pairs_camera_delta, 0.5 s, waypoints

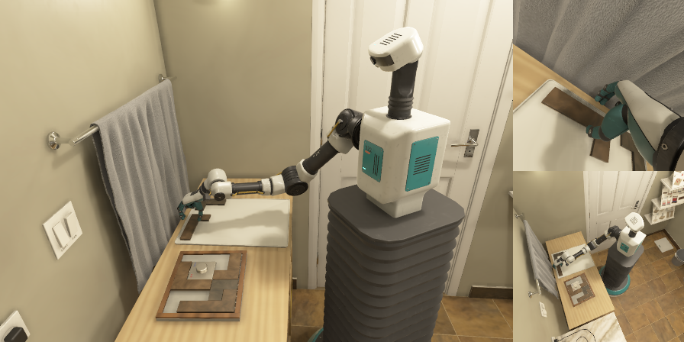R -281 198 1447, -9 88 47, -99 -14 6, 54, tips 15 12 124, 23 81 126, 6 81 126, -10 40 66, -21 39 59. Base. Camera 861, -6 -89 -45

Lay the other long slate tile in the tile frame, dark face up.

position x=+0 y=+22 z=+10 rotation rx=-1.8 ry=+4.0 rz=-7.7 thumb thumb_x=+0 thumb_y=-1 thumb_z=+0 index index_x=+0 index_y=+0 index_z=+0 middle middle_x=+0 middle_y=+1 middle_z=+0 ring ring_x=+0 ring_y=+0 ring_z=+0 little little_x=+0 little_y=+0 little_z=+0 | base forward=+0 left=+0 turn_left=+0.0
